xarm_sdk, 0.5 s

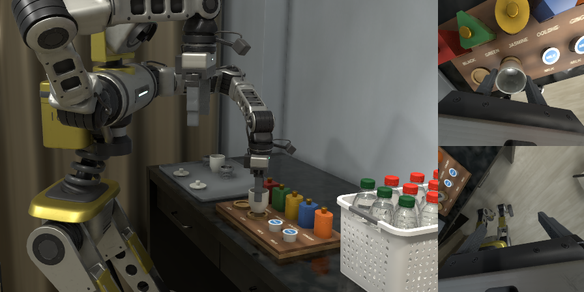R 304 -265 391, 0 0 -100, 0 -100 0, 110. L 402 160 91, 0 0 -100, 0 -100 0, 57. Base. Camera 485 -1259 576, -14 96 -24, 99 14 2
right.set_servo_cartesian([303.7, -264.8, 391.4, -179.9, 0.0, 0.0])
right.set_gripper_position(850)
left.set_servo_cartesian([402.1, 160.1, 90.8, -179.9, -0.1, 0.1])
left.set_gripper_position(439)
base.move(0.0, 0.0, 0.0)

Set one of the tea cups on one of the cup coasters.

left.set_servo_cartesian([401.2, 160.9, 77.4, -179.9, -0.1, 0.1])
left.set_gripper_position(403)
base.move(-0.1, 0.0, 0.0)
